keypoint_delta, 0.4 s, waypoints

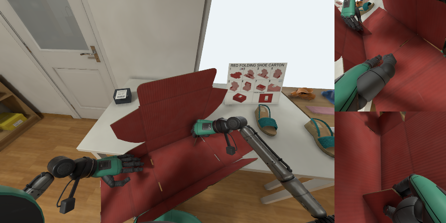R 159 512 354, 2 94 35, -99 -4 15, 0, tips 16 43 123, 24 56 126, 6 53 126, -13 48 122, -28 48 108. L -209 533 156, -1 100 0, -92 -1 -39, 43, tips 55 -91 67, 27 -144 96, 5 -153 102, -17 -144 97, -39 -123 85. Base. Head 7 39. Camera 1356, -1 69 73, 100 1 0

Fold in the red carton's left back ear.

R501505503500500498500501498t501530484i496480491m499488494r502495498l500500500 L583523529501500491500499512t500500500i500498497m500500500r500499500l500499500 B500500500 E496501
